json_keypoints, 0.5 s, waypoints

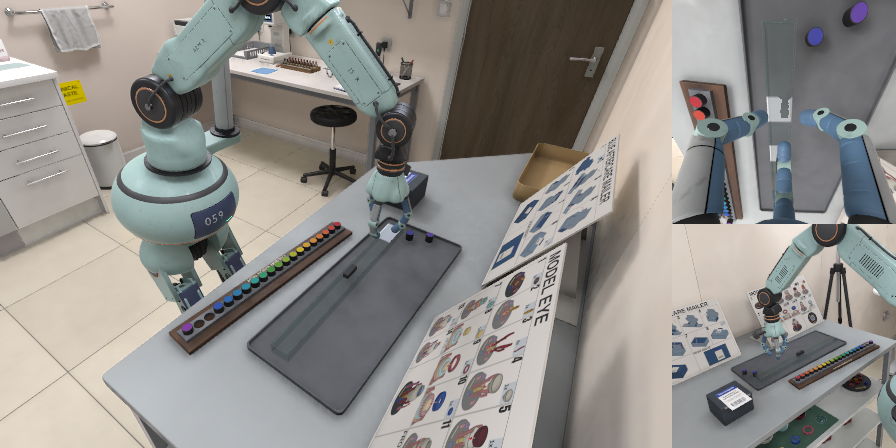R 509 137 88, -1 -1 -100, 87 -50 -1, 42, tips 0 -29 146, 25 14 146, -25 15 147. Base. Camera 798 -527 604, -44 69 -58, 84 55 2
{"arm": {"points": [510.4, 138.2, 208.0, 482.2, 152.9, 88.2, 536.1, 122.0, 87.9], "thumb": [0.0, -29.2, 146.3], "index": [24.8, 14.2, 146.4], "middle": [-25.3, 15.0, 146.9]}, "base": [0.0, 0.0, 0.000]}

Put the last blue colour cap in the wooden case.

{"arm": {"points": [549.4, 216.4, 198.4, 530.2, 241.4, 78.5, 566.3, 190.6, 78.3], "thumb": [0.0, -29.4, 146.3], "index": [25.0, 14.2, 146.4], "middle": [-25.9, 14.9, 146.5]}, "base": [-0.1, 0.0, 0.000]}
